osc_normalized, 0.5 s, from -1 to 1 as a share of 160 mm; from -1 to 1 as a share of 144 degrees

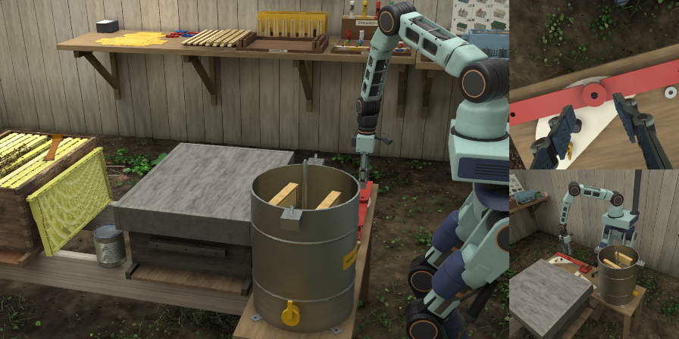R 357 -361 107, 0 1 -100, 1 100 1, 57. Base. Camera 232 1605 1000, 24 -88 -40, -97 -25 -2

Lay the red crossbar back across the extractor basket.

[-0.001, 0.003, -0.344, 0.000, 0.000, 0.000, 0.18, 0.000, 0.000, 0.000]
